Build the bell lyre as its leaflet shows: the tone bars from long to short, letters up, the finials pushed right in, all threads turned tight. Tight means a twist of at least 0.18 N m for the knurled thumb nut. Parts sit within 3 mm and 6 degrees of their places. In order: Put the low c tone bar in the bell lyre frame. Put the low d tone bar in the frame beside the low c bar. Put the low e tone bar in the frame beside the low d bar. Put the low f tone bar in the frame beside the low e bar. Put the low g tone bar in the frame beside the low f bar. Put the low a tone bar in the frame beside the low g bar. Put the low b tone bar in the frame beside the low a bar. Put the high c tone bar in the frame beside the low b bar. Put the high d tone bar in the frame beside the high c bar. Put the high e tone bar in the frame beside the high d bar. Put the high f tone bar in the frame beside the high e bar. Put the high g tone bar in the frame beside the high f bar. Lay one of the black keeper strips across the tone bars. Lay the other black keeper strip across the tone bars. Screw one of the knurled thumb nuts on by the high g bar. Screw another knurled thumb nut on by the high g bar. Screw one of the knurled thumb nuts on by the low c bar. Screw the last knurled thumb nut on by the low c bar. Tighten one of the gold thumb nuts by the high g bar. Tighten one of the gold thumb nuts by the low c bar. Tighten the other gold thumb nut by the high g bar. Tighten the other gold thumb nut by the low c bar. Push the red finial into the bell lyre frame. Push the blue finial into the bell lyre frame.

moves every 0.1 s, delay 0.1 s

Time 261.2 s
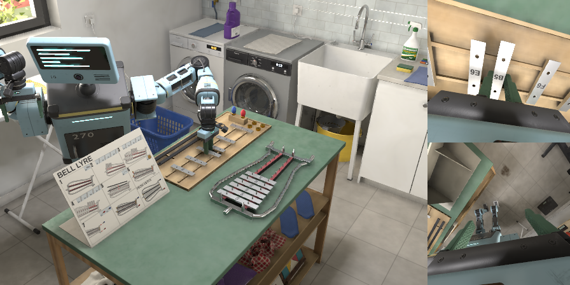C530 R320687619499600499404499470110e254654652 L489775703500600500441500419024e478697775

L500490500
L503479498
L508468494e500502501
L518468486
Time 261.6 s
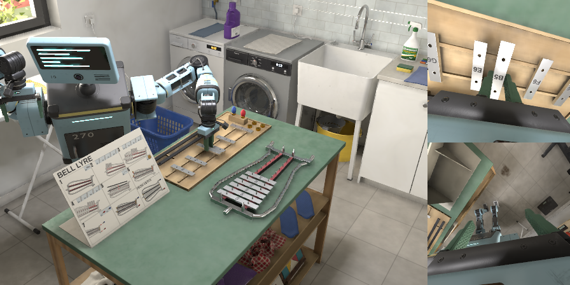C530 R320687619499600499404499470110e254654652 L490766702500600500441500419024e477697776

L530480476
L538491470
L541498468
L541500468
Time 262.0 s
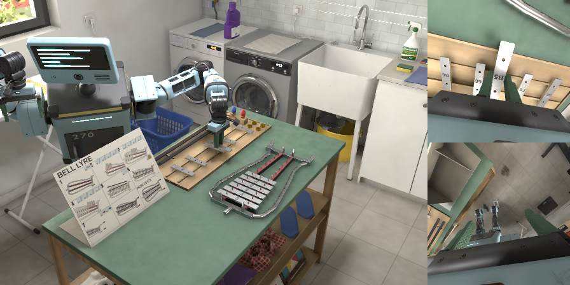C530 R320687619499600499404499470110e254654652 L503761692499600500441500419024e484700768

L541500467
L542500468
L542501468
L542501467
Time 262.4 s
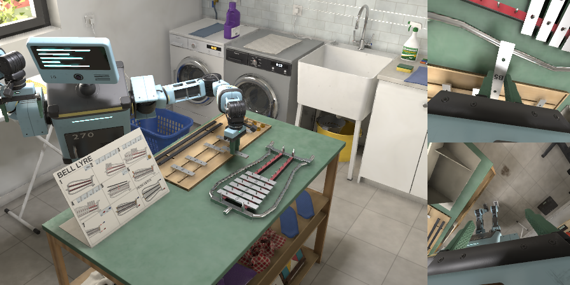C530 R320687619499600499404499470110e254654652 L521760678499600500441500419024e493709752

L542500467
L542500468e507524446
L541500468
L538503470
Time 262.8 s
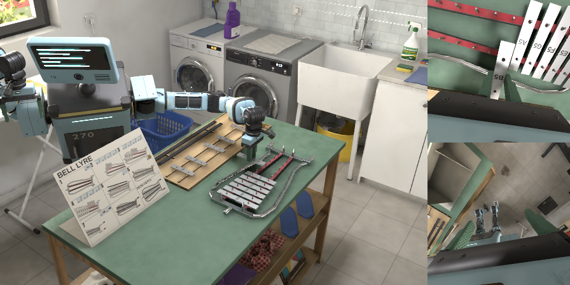C530 R320686619499600499404499470110e254654652 L540760665499600500441499419024e498722730

L533510474500500498500
L525513481
L513513491
L505510498
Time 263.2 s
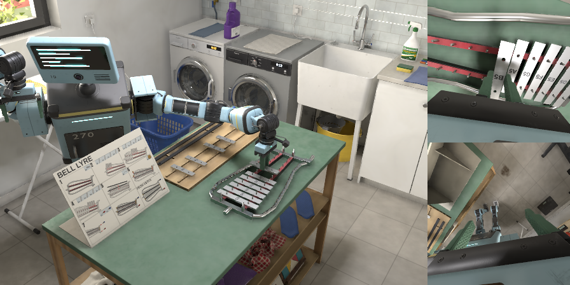C530 R320687619499600499404499470110e254654652 L552766655499600500441499419024e497725707

hold
hold
hold
L500500500
L499502499
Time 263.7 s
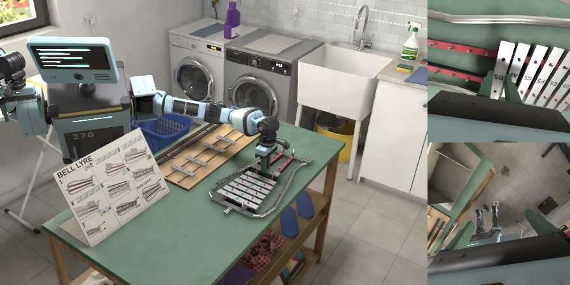C530 R320687619499600499404499470110e254654652 L552767655500600500441500419024e497725707

L499504499
L499505499
L500505499
L500504500
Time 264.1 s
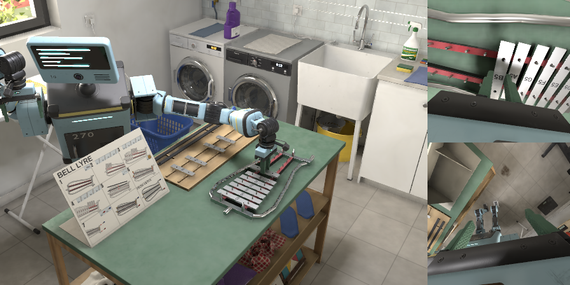C530 R320687619499600499404499470110e254654652 L552769654500600499441500419024e497726707

L500504501
L500505501
L500505500
L500505500
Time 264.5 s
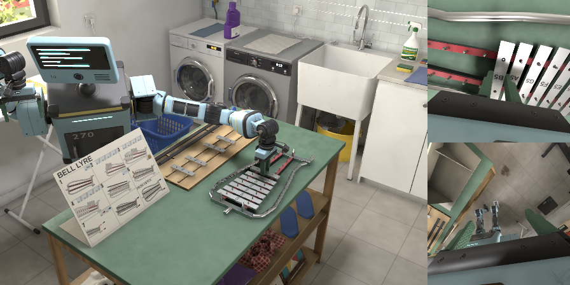C530 R320687619499600499404499470110e254654652 L552771655500600500441500419024e497727708

L500505500
L500504500
L500503500
L500502500
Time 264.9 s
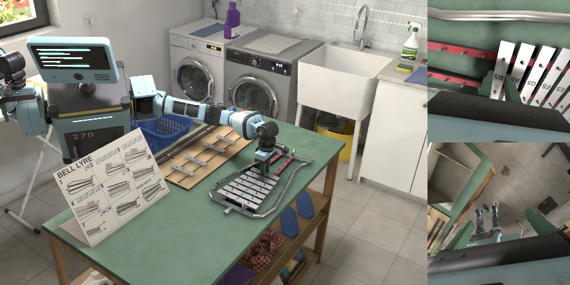C530 R320687619499600499404499470110e254654652 L552773655500600499441500419024e497728708

hold
hold
L500501500500499500510
L500501500500499500503
L499500499
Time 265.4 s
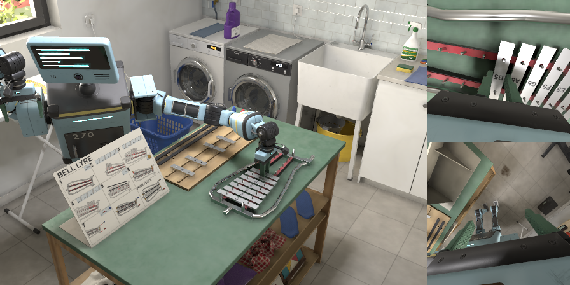C530 R320687619499600499404499470110e254654652 L552773655500600500442500418033e497728708

L499498499
L501495500
L501493500
L500491500
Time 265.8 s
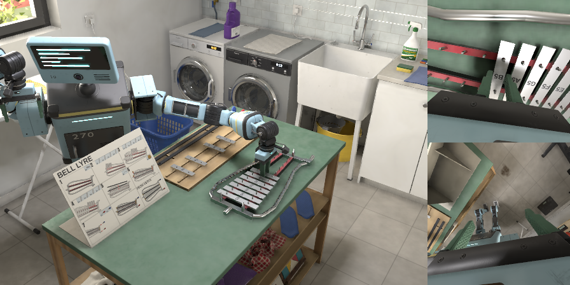C530 R320687619499600499404499470110e254654652 L552772655500600500442500418027e497727708

L500489500
L499485503
L498480510
L496480522
